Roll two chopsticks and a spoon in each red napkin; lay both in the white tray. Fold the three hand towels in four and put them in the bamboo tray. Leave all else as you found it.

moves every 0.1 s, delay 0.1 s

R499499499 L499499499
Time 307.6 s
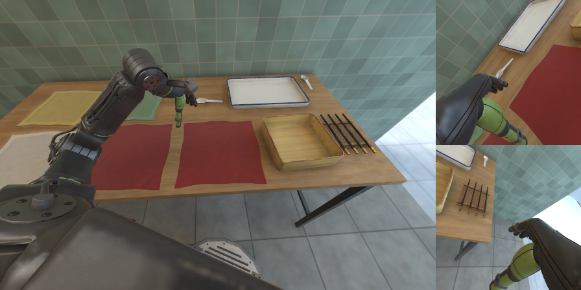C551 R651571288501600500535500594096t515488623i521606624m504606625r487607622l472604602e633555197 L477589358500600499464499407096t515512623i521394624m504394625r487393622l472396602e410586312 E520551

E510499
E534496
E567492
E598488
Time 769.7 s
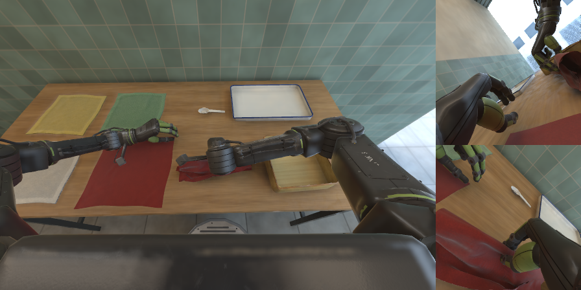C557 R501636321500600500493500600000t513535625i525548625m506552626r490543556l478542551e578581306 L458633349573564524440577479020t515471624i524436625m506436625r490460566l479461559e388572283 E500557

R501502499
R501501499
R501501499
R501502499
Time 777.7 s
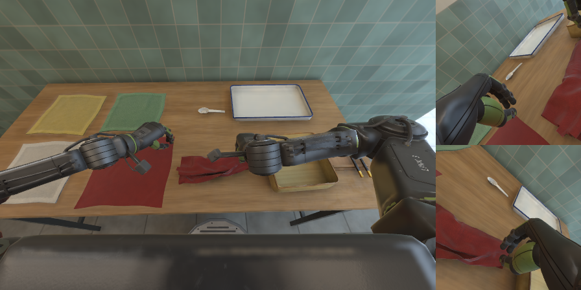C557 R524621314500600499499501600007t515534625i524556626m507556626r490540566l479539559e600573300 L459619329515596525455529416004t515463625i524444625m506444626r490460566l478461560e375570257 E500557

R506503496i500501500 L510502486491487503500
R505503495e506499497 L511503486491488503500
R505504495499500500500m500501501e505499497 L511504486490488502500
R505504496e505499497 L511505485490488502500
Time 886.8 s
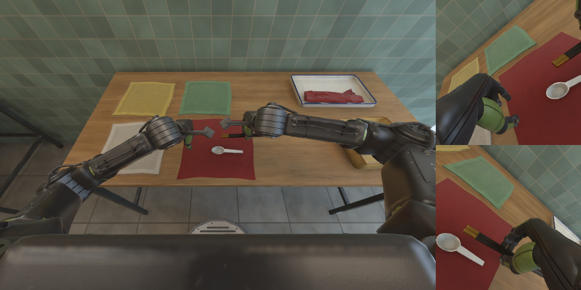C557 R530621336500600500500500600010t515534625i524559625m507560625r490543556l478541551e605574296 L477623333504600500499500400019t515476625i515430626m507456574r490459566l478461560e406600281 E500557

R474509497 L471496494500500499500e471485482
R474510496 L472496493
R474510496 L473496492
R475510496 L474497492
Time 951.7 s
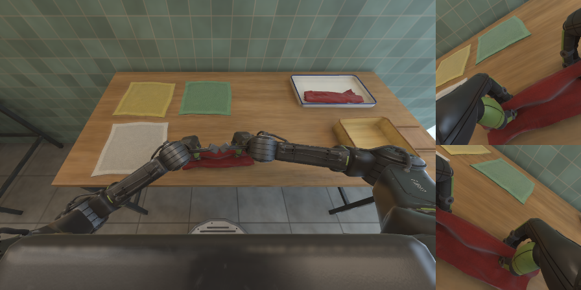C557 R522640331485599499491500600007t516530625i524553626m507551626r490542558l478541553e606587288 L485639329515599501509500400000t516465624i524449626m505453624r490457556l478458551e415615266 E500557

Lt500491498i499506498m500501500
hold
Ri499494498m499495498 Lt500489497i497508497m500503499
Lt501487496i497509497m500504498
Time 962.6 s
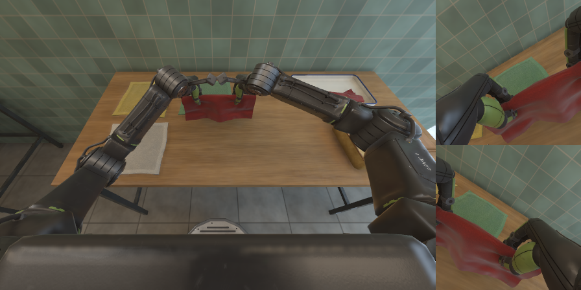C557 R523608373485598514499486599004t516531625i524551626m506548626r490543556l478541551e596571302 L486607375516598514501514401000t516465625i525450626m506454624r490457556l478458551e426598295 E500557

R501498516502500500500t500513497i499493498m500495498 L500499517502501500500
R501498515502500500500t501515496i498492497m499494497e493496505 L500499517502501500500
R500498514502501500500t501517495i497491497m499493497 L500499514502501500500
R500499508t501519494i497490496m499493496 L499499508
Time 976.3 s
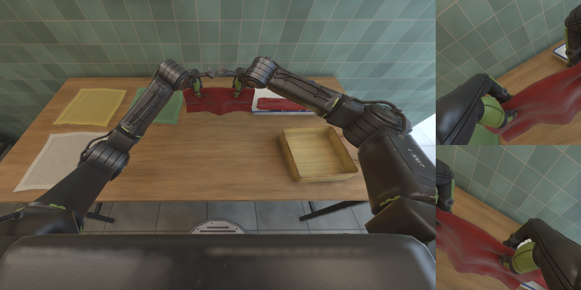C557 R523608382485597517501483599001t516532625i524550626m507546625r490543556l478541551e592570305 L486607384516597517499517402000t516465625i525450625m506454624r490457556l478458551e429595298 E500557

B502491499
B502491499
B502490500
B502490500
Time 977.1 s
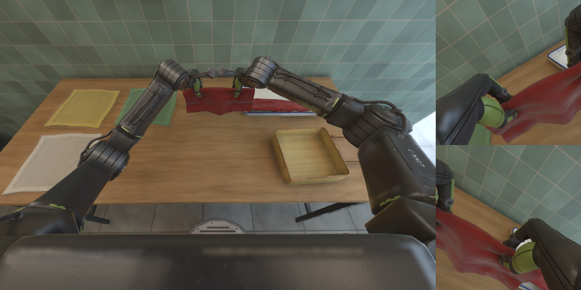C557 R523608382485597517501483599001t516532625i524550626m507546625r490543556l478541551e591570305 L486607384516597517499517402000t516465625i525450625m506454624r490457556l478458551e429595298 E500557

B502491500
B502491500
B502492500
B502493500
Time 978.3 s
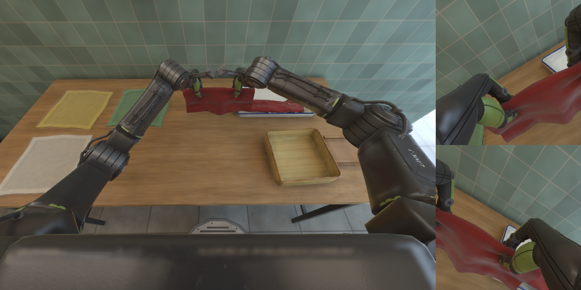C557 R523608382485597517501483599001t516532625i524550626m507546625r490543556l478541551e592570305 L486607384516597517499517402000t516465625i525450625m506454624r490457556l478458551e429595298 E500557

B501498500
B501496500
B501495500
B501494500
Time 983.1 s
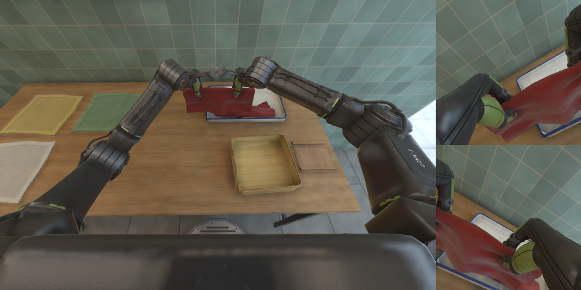C557 R523608382485597517501483599001t516532625i524550626m507546625r490543556l478541551e592570305 L486607384516597517499517402000t516465625i525450625m506454624r490457556l478458551e429595298 E500557

B501495500
B501496500
B500497500
hold
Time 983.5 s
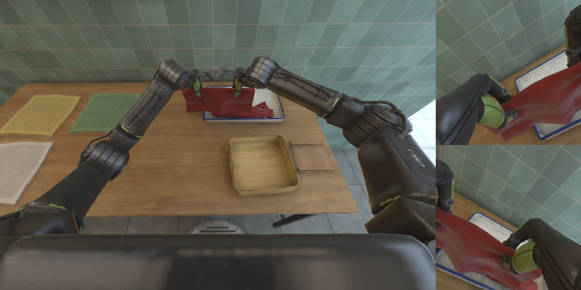C557 R523608382485597517501483599001t516532625i524550626m507546625r490543556l478541551e592570305 L486607384516597517499517402000t516465625i525450625m506454624r490457556l478458551e429595298 E500557

B500499500
hold
B501498500
B501497500
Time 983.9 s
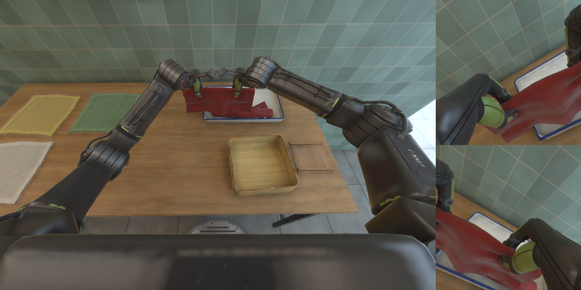C557 R523608382485597517501483599001t516532625i524550626m507546625r490543556l478541551e592570305 L486607384516597517499517402000t516465625i525450625m506454624r490457556l478458551e429595298 E500557

B501496500
B501495500
B501494500
B501494500
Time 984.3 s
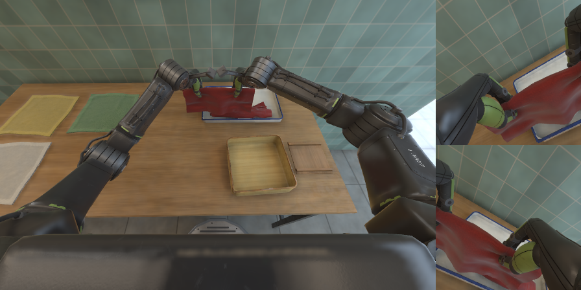C557 R523608382485597517501483599001t516532625i524550626m507546625r490543556l478541551e592570305 L486607384516597517499517402000t516465625i525450625m506454624r490457556l478458551e429595298 E500557

B502493500
B502492500
B502491500
B502490499
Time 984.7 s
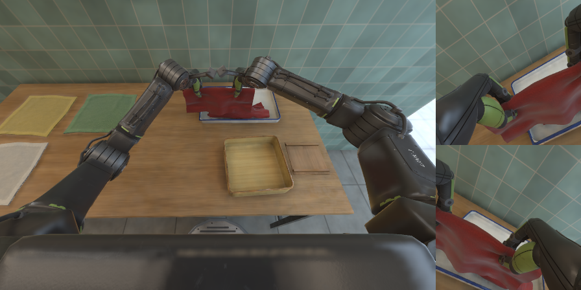C557 R523608382485597517501483599001t516532625i524550626m507546625r490543556l478541551e592570305 L486607384516597517499517401000t516465625i525450625m506454624r490457556l478458551e429595298 E500557

B502490499
B502490500
B502490500
B502490500
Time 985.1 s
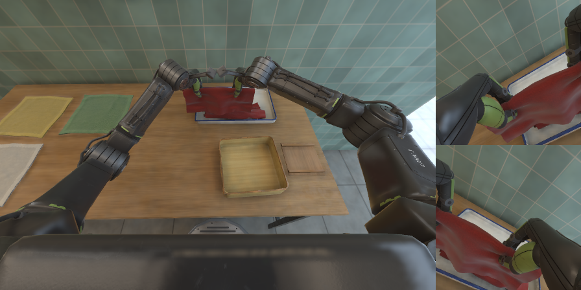C557 R523608382485597517501483599001t516532625i524550626m507546625r490543556l478541551e591570305 L486607384516597517499517402000t516465625i525450625m506454624r490457556l478458551e429595298 E500557

B502490500
B502490500
B502491500
B502491500
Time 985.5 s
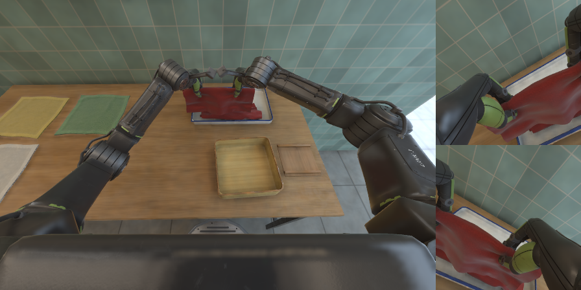C557 R523608382485597517501483599001t516532625i524550626m507546625r490543556l478541551e592570305 L486607384516597517499517402000t516465625i525450625m506454624r490457556l478458551e429595298 E500557

B502491500
B502492500
B502493500
B501494500
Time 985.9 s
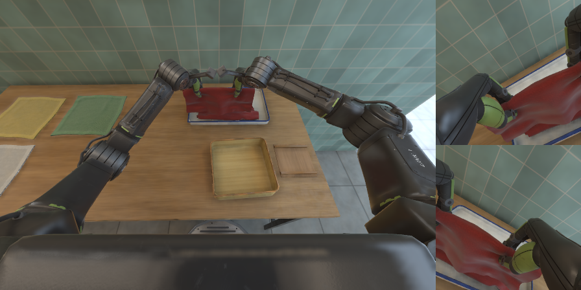C557 R523608382485597517501483599001t516532625i524550626m507546625r490543556l478541551e591570305 L486607384516597517499517402000t516465625i525450625m506454624r490457556l478458551e429595298 E500557

B501495500
B501496499
hold
B500499500
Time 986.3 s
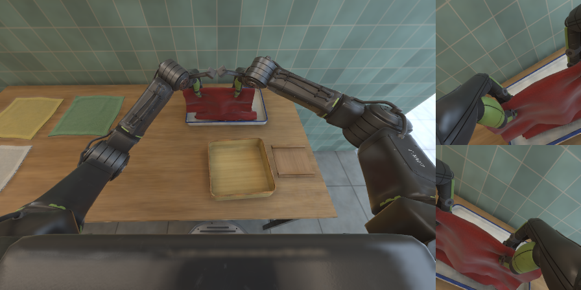C557 R523608382485597517501483599001t516532625i524550626m507546625r490543556l478541551e592570305 L486607384516597517499517402000t516465625i525450625m506454624r490457556l478458551e429595298 E500557

hold
B500499500
B501497500
B501496500
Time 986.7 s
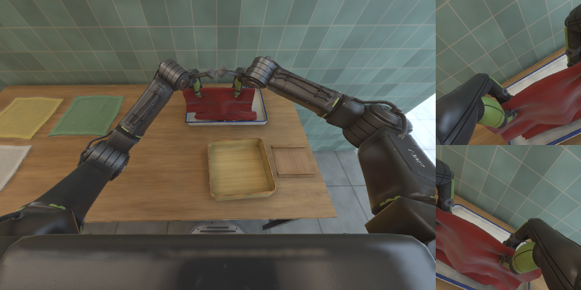C557 R523608382485597517501483599001t516532625i524550626m507546625r490543556l478541551e592570305 L486607384516597517499517402000t516465625i525450625m506454624r490457556l478458551e429595298 E500557

B501495500
B501493500
B502492500
B502492500
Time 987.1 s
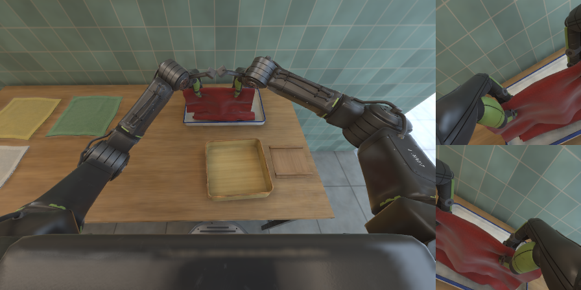C557 R523608382485597517501483599001t516532625i524550626m507546625r490543556l478541551e592570305 L486607384516597517499517402000t516465625i525450625m506454624r490457556l478458551e429595298 E500557

B502491500
B502490500
B502490500
B502490500
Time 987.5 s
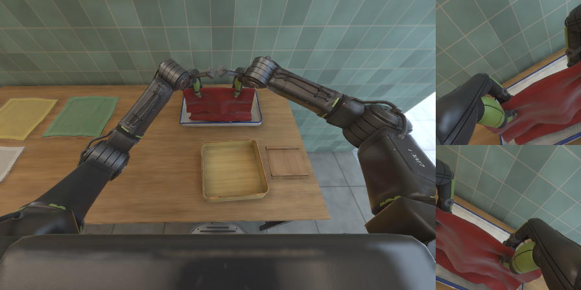C557 R523608382485597517501483599001t516532625i524550626m507546625r490543556l478541551e591570305 L486607384516597517499517402000t516465625i525450625m506454624r490457556l478458551e429595298 E500557

B502491500
B502491499
B502492499
B502493500
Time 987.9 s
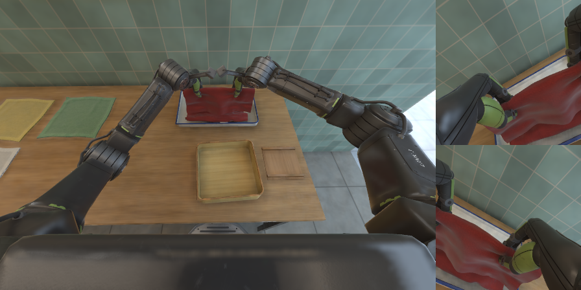C557 R523608382485597517501483599001t516532625i524550626m507546625r490543556l478541551e591570305 L486607384516597517499517402000t516465625i525450625m506454624r490457556l478458551e429595298 E500557

B501494500
B501495500
hold
hold
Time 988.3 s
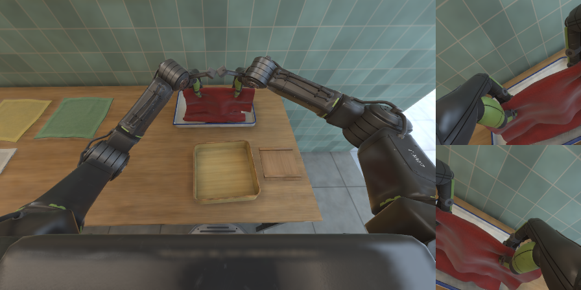C557 R523608382485597517501483599001t516532625i524550626m507546625r490543556l478541551e592570305 L486607384516597517499517402000t516465625i525450625m506454624r490457556l478458551e429595298 E500557

hold
hold
hold
hold
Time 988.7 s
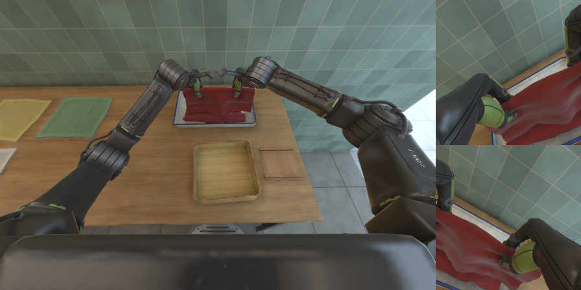C557 R523608382485597517501483599001t516532625i524550626m507546625r490543556l478541551e592570305 L486607384516597517499517402000t516465625i525450625m506454624r490457556l478458551e429595298 E500557

hold
hold
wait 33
R499499504501500500500 L499499504501500500500
R497499510503500500500 L497500510502500500500
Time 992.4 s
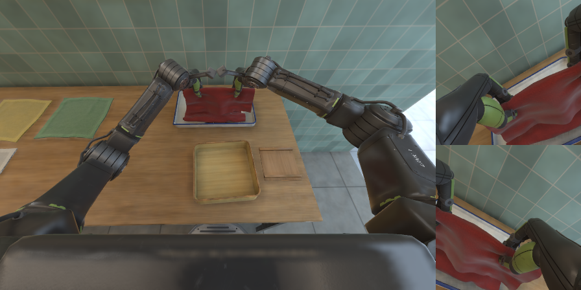C557 R523608383485597518501482598001t516532625i524550626m507546625r490543556l478541551e591570305 L486607385516597517500518402000t516465625i525450625m506454624r490457556l478458551e429595298 E500557

R496500513503499500500 L496500513503500500500
R496500514503499500500 L496500514504500500500t501483494i496509496m499505497
R496499515504500500500 L496500515504500500500t500485495i497508497m499504498
R496499516504500500500 L496500515504500500500t500490497i498505498m500502499
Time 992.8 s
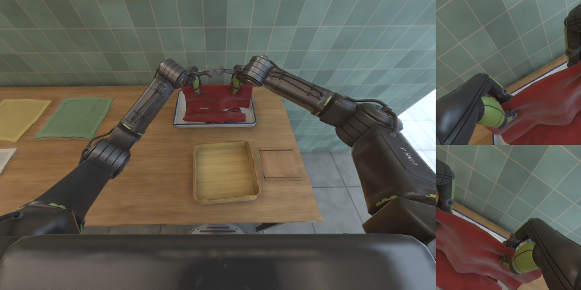C557 R522608389485597521501478598001t516532625i524550626m507546625r490543556l478541551e589571306 L484608391516596522500522402000t516465624i524451625m506454624r490457556l478458551e430594299 E500557

R496500516504499500500 L496499516504500500500
R496500517505499500500t501517495i497492497m498495497r500500499l500501500 L496500516504500500500
R496500517505500500500t500512497i498494498m498497498 L495500516504500500500
R496500516504500500500 L496500516504500500500
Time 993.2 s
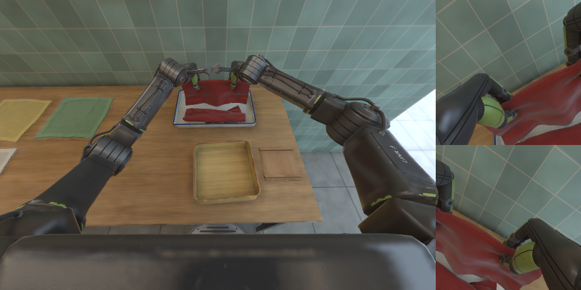C557 R520609398485595527500472596001t516532625i524551626m507546625r490543556l478542551e584572308 L483608399516595527500527404000t516465625i524450625m507453624r490457556l478458551e432593301 E500557

R496499516504499500500 L496500516505499500500
R496499516504499500500t500514496m500496498l500499500 L496500516505499500500
R496500515504500500500t500513496m500497498r500500501 L496500515504500500500
R496500514504500500500 L496500514503500500500
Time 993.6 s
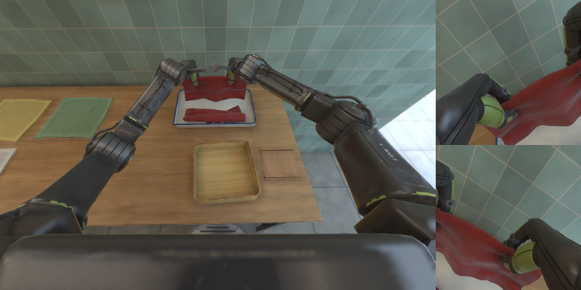C557 R518610406485593532499467594002t515532625i524550626m506546625r490543556l478542551e578572309 L481609407516593533501533406000t516465625i524450625m507453624r490457556l478458551e434591302 E500557

R497499513504500500500t500513497l501500501 L497500512503500500500
R497499511503500500500e487496503 L497499510503500500500
R498499506 L498499505
hold
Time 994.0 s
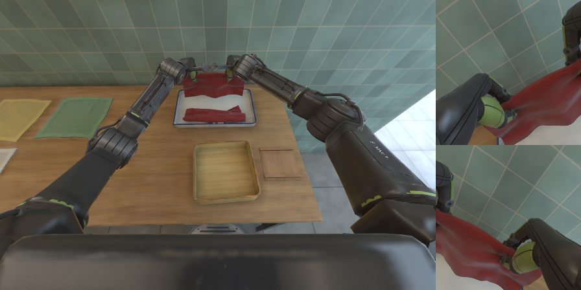C557 R517610412485592536499463593002t515532625i524550626m506547625r490543557l478542552e572571311 L480609413516592537501537407000t516465625i524450625m507453624r490457556l478458551e437589304 E500557

hold
Rt501514496i498493497m499496498
Rt501513496r500500499
hold
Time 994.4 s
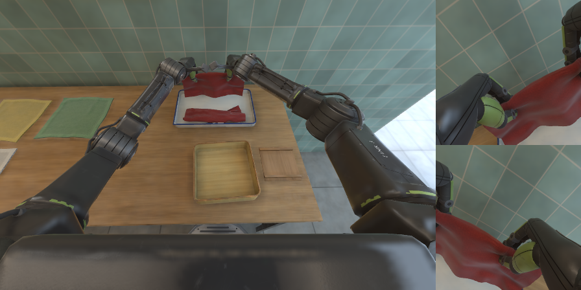C557 R517610412485592537499463593001t515532625i524551626m506547625r490543557l478542552e572571311 L480609413516592537501537407000t516465625i524450625m507453624r490457556l478458551e437589304 E500557

Ri498493498 L500500499
R500504498e498506500 L500505499e501504502
R500513498e498515500 L500513498e501512502
R501520498e498521500 L500519498e501519501
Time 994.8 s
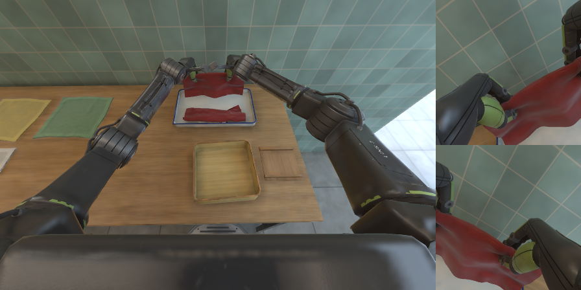C557 R517610412485592537499463593001t515532625i525551626m506547625r490543556l478542552e572570311 L480610413516592537501537407000t516465625i524450625m507453624r490457556l478458551e437588304 E500557

R501520499e498521500 L500520499e502520501
R500517499e498520501 L500517499e502519502
R500510499e498513501 L500510499e501511501
hold
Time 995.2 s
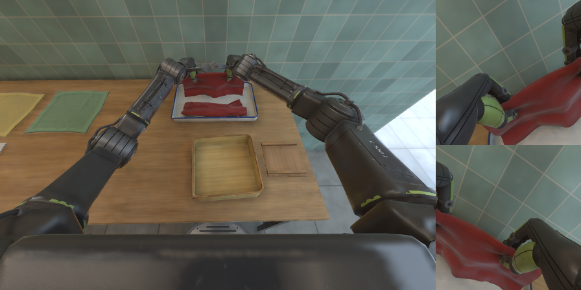C557 R517610412485592536499463593001t515532625i525551626m506547625r490543556l478542552e572570311 L480609413516592537501537407000t516465625i524450625m507453624r490457556l478458551e437588304 E500557

Li498506498
hold
hold
hold
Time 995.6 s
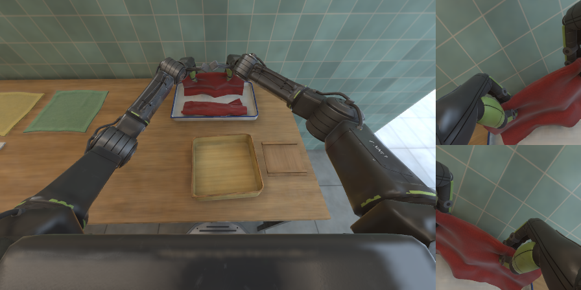C557 R517610412485592537499463593001t515532625i525551626m506547625r490543556l478542552e572571311 L480609413516592537501537407000t516465625i525450626m507453624r490457556l478458551e436588304 E500557

Lt500489497
Lt500487496i497508497m499503498
Lt500486496m499504498
R501500498 L501500498t500484495i497509497m499505498
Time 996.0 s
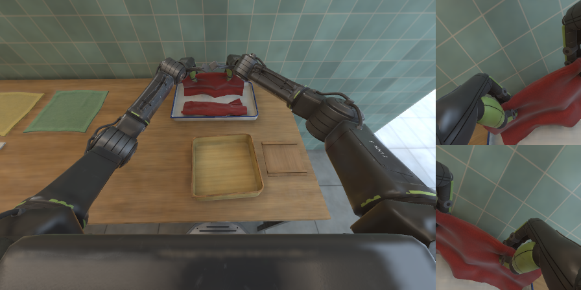C557 R517610412485592537499463593001t515532625i525551626m506547625r490543556l478542552e572571311 L480609413516592537501537407000t516465625i524450626m506454624r490457556l478458551e436589304 E500557

R501503499 L501503498500500501500t501483494i497510496m499505497
R502506499 L501506499t501481494i497511496m499506497
R502506499501499501500 L501506500t501480493
R501506500 L501506500501500501500
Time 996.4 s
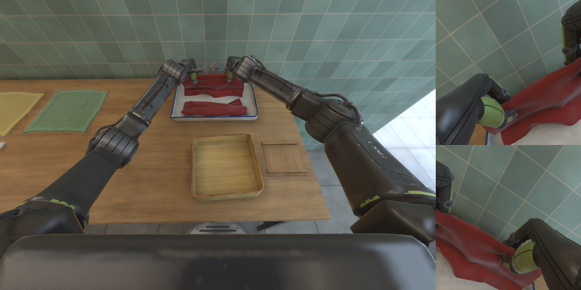C557 R517612412485592537499463593001t515532625i525551626m506547625r490543556l478542552e571572311 L480611413515592537501537407000t516465625i524450626m505455624r490457556l478458551e437589304 E500557

R501506501501500500500 L501506501
R500505502 L500506502502500500500
R500505503502500500500 L500506503503500500500
R500505504503500500500 L500506504503500500500
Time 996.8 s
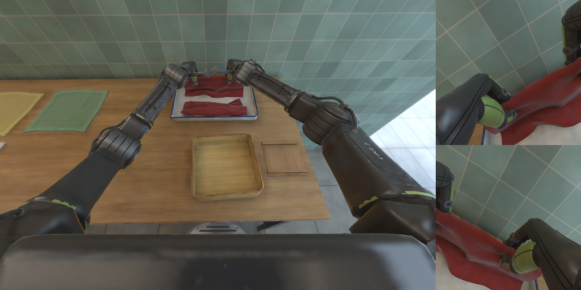C557 R518615414484591539499461592001t515532625i525551626m506547625r490543556l478542552e570574311 L480615415515591539501540408000t516465625i524450626m505455624r490457556l478458551e439590304 E500557

R500506505504500500500 L500506504503500500500
R500506506504500500500 L500506505503500500500
R500506506503500500500 L500507505502500500500
R500505506502500500500 L500506506503501500500
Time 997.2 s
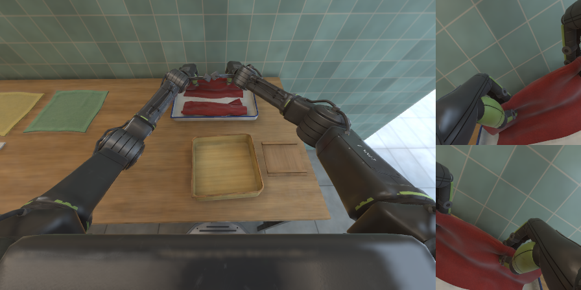C557 R518618417484589542499457590001t515532625i525551626m506547625r490543556l478542552e567576310 L480618417515589543502543410000t516465625i524450626m505455624r490457556l478458551e441590304 E500557

R500506505502500500500 L500506505
R500505502 L500505502
R500503499500500500500 L500503499
R500501495497500500500 L500501496498500501500
